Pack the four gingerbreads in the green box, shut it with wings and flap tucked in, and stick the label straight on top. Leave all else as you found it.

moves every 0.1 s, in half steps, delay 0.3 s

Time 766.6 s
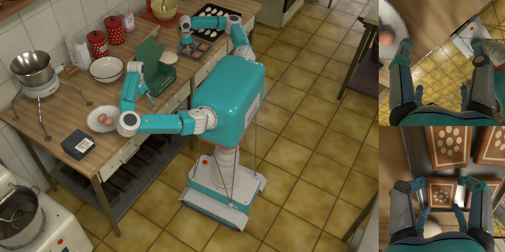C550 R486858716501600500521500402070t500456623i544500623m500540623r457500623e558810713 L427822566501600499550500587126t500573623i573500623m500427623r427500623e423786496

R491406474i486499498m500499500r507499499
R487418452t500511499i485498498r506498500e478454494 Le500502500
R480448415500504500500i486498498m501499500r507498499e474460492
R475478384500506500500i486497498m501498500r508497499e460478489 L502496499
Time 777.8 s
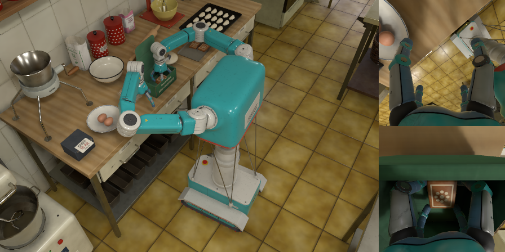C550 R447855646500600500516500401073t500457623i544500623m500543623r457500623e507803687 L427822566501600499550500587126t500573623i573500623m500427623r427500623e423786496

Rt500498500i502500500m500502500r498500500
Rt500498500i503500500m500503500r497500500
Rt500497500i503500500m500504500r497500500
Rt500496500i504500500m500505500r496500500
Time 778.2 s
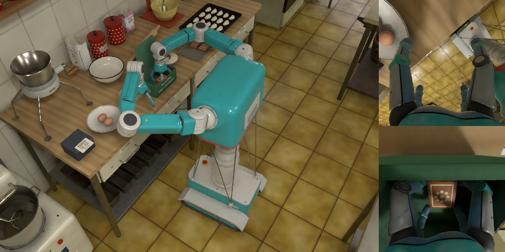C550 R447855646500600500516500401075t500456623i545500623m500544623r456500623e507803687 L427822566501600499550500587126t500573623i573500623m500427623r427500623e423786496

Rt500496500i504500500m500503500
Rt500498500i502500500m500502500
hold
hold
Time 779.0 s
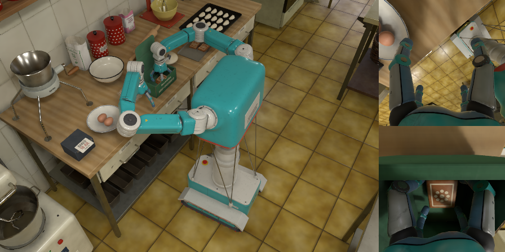C550 R447854646500600500516500401086t500450623i550500623m500549623r451500624e507803687 L427822566501600499550500587126t500573623i573500623m500427623r427500623e423786496

R512404513
R529414536502498499500
R552440564500496500500
R571474587500496500500
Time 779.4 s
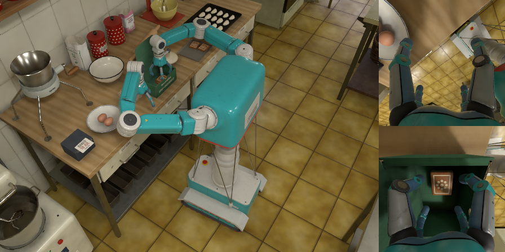C550 R447837647500600500516500401086t500450623i550500623m500549623r451500623e508793686 L427822566501600499550500587126t500573623i573500623m500427623r427500623e423786496

R582500599500496500500
R584506605500494500500
R581506604502494499500
R577506605502494499500
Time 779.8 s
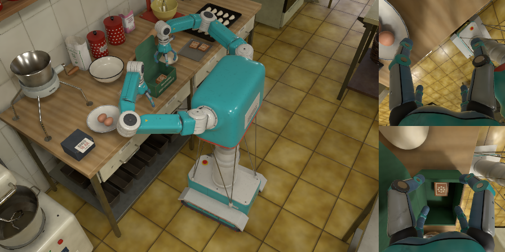C550 R459828662499600500518500402086t500450623i550500623m500549623r451500623e524791699 L427822566501600500550500587126t500573623i573500623m500427623r427500623e423786496

R572506609499494498500
R567508612499492498500
R562510616502492499500
R558510616503492500500
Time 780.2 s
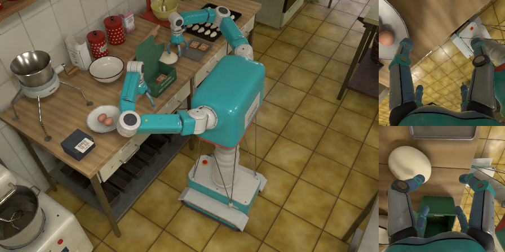C550 R475830682499600500522500402086t500450623i550500623m500549623r451500623e541792707 L427822566501600500550500587126t500573623i573500623m500427623r427500623e423786496

R555518616500492500500
R551532611500490500500
R544544594502492499500
R531554566
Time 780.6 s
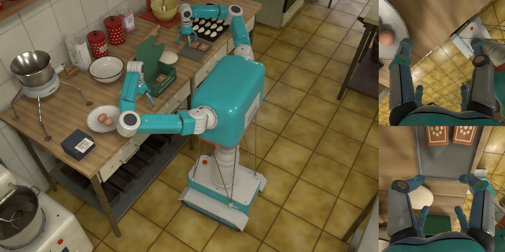C550 R490833711500600500529500404086t500450623i550500623m500549623r451500623e563794712 L427822566501600500550500587126t500573623i573500623m500427623r427500623e423786496

R519562540
R514568527
R510556517
R505526506
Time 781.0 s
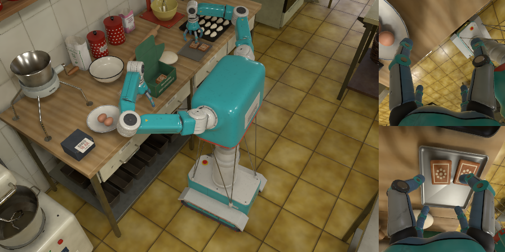C550 R497842728500600499533499406086t500450623i550500623m500549623r451500623e568796712 L427822566501600500550500587126t500573623i573500623m500427623r427500623e423786496

hold
hold
hold
R502516499t500509500i492500500m500492500r508500500
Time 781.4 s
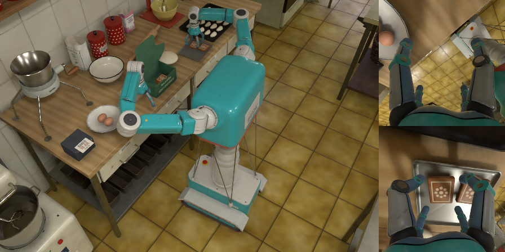C550 R499853732500600500533500405086t500450623i550500623m500549623r451500623e569800713 L427822566501600499550500587126t500573623i573500623m500427623r427500623e423786496

R503534500t500513500i488500500m500488500r511500500
R503526500t500512500i488500500m500488500r511500500
Rt500501500i497500500m500498500r502500500
R502506499t500503499i492500499m500492499r506500499
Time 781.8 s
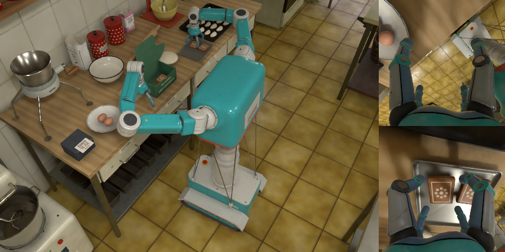C550 R499855732500600500533500405083t500452623i549500623m500549623r452500624e569801713 L427822566501600499550500587126t500573623i573500623m500427623r427500623e423786496

Rt500507499i487500498m500487498r512500498
Rt500509499i485500498m500485498r514500498
R502502499t500509499m500486498
R500486497
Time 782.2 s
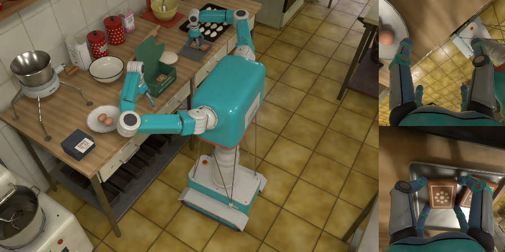C550 R499857732500600500533500405075t500456623i545500623m500545623r456500623e569802713 L427822566501600500550500587126t500573623i573500623m500427623r427500623e423786496

R500464497
R496432495
R496408491
R491404481
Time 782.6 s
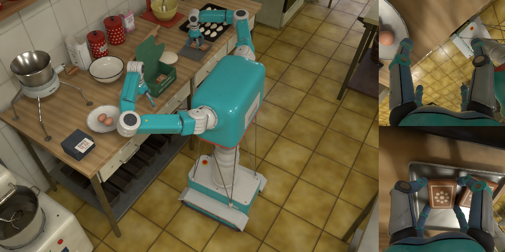C550 R499856732500600500533500405073t500457623i544500623m500544623r457500623e569801713 L427822566501600499550500587126t500573623i573500623m500427623r427500623e423786496

R487412465500502500500e486468495
R474430430500508500500e479474495
R464452400500514500500e468482496
R455476384500516500500
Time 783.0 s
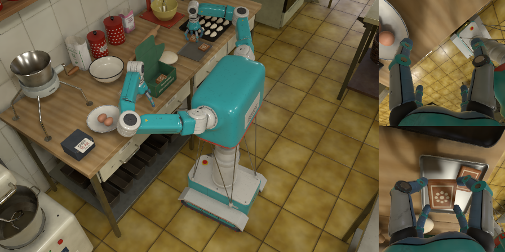C550 R498840730500600500533500405073t500457623i544500623m500544623r457500623e568796712 L427822566501600499550500587126t500573623i573500623m500427623r427500623e423786496

R452490379498516501500
R447498380498514501500
R442500384500512500500
R437500390
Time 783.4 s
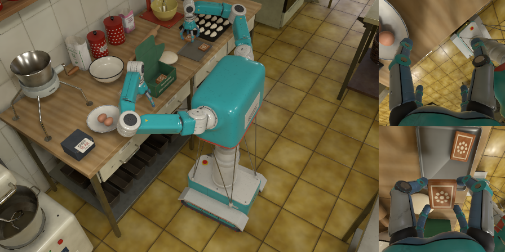C550 R489829707500600501523500403073t500457623i544500623m500544623r457500623e558792711 L427822566501600499550500587126t500573623i573500623m500427623r427500623e423786496

R433502395498502501500
R430502400
R427502403
R424502402
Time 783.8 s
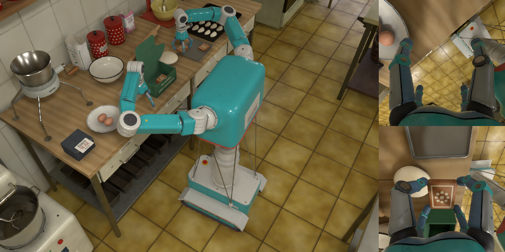C550 R476830683500600501516501401073t500457623i544500623m500544623r457500623e539793707 L427822566501600499550500587126t500573623i573500623m500427623r427500623e423786496

R424502402
R427502403
R432502411
R457500445
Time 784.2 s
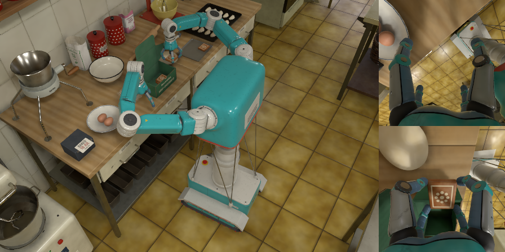C550 R461831664500600500516500401073t500457623i544500623m500544623r457500623e523793699 L427822566501600499550500587126t500573623i573500623m500427623r427500623e423786496

R486498481
hold
hold
R502526499
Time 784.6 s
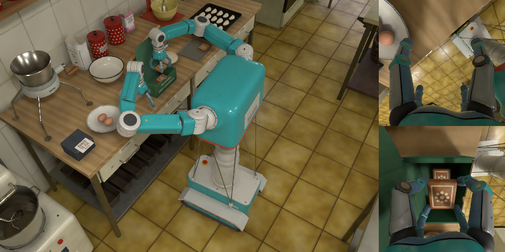C550 R447832646500600501516501401073t500457623i544500623m500544623r457500623e507793685 L427822566501600499550500587126t500573623i573500623m500427623r427500623e423786496

R502556499
R501572502
R502570499
R503552498
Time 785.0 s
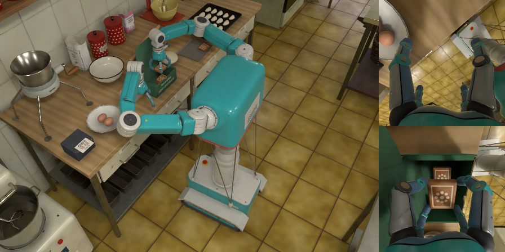C550 R447834646500600500516500401073t500457623i544500623m500544623r457500623e507794685 L427822566501600500550500587126t500573623i573500623m500427623r427500623e423786496

R503532498
R502512499
hold
hold
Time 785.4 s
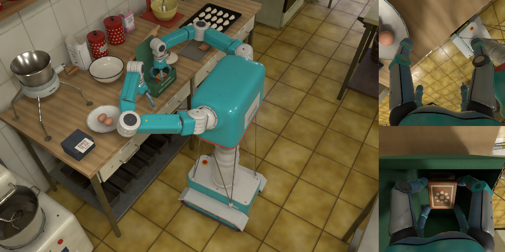C550 R447849647500600501516501401073t500457623i544500623m500544623r457500623e507802687 L427822566501600499550500587126t500573623i573500623m500427623r427500623e423786496

Rt500504500i493500500m500493500r506500500
Rt500499500i500500501m500499500r501500500
Rt500498500i501500500m500501500r499500500
Rt500497500i502500500m500503500r497500500
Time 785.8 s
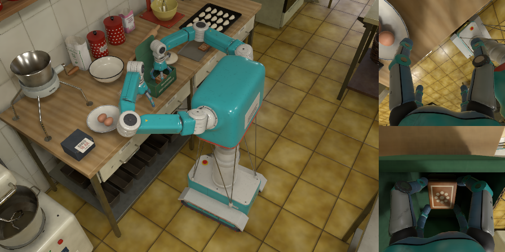C550 R447851646500600501516501401073t500457623i544500623m500544623r457500623e507802687 L427822566501600499550500587126t500573623i573500623m500427623r427500623e423786496

Rt500497500i503500500m500503500r496500500
Rt500495500i505500500m500505500r495500500
Rt500495500i505500500m500505500r495500500
Rt500497500i502500500m500502500r498500500
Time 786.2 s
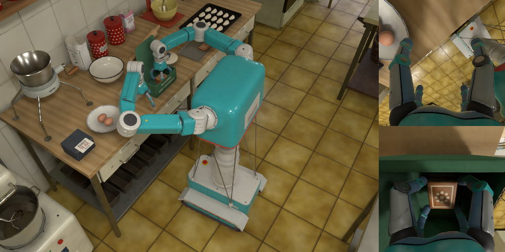C550 R447851646500600501516501401078t500454623i547500623m500546623r454500623e507803687 L427822566501600499550500587126t500573623i573500623m500427623r427500623e423786496

Rt500499500
Ri499500500
R502482499
R502456499
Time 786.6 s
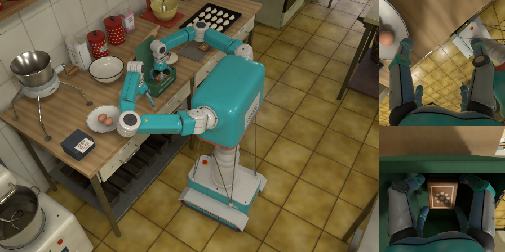C550 R447851646500600501516501401087t500450623i551500623m500550623r450500623e507803687 L427822566501600499550500587126t500573623i573500623m500427623r427500623e423786496

R501428502
R501406502
R519410519
R545432549
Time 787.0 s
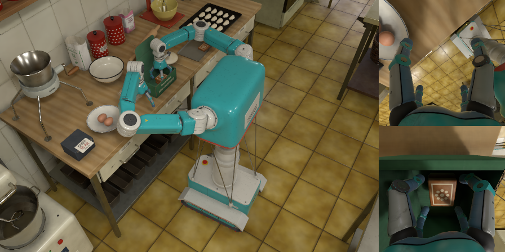C550 R447847647500600500516501401087t500450623i550500623m500550623r450500623e507800686 L427822566501600499550500587126t500573623i573500623m500427623r427500623e423786496

R567462578
R579490591
R584504595
R585508596
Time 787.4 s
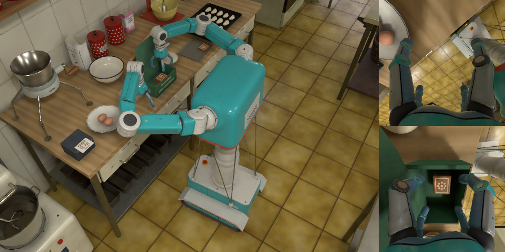C550 R453829654499600500516500401087t500450623i550500623m500550623r450500623e516791693 L427822566501600499550500587126t500573623i573500623m500427623r427500623e423786496

R586508598
R586506598
R586506598e610494529
R585506596
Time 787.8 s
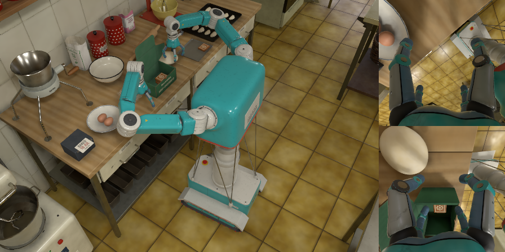C550 R471830675499600500516500401087t500450623i550500623m500550623r450500623e538793707 L427822566501600500550500587126t500573623i573500623m500427623r427500623e423786496

R585508596
R585508596
R584514595
R580528590
